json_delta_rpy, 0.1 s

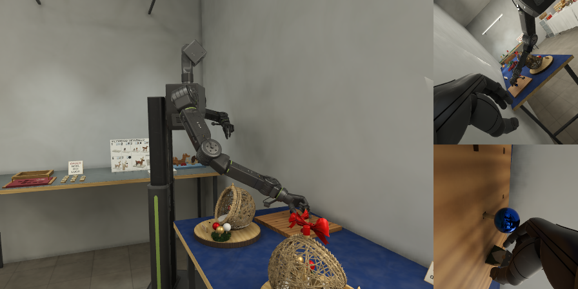R 608 -377 40, 44 -65 -62, 83 56 0, 24, tips 13 14 104, 13 64 105, 5 37 63, -8 33 55, -18 33 50. L 243 333 327, 14 -40 -91, -31 85 -42, 22, tips 12 -22 104, 20 -56 106, 5 -57 105, -8 -34 56, -18 -33 50. Base. Camera 372 -1632 473, -10 99 -10, 99 10 -2

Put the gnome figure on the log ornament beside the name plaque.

{"right": {"grip": 0.30}, "left": {"grip": 0.28}}
